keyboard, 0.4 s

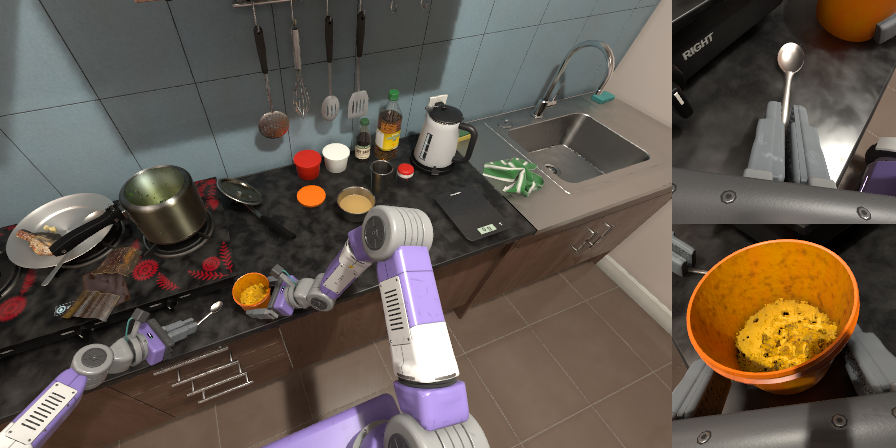R -215 823 415, -83 52 19, 22 0 97, 86. L -386 828 335, 54 57 62, 75 0 -66, 8. Camera 1666, 0 77 64, 100 0 0

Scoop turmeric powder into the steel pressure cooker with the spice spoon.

R> z8 L> z26
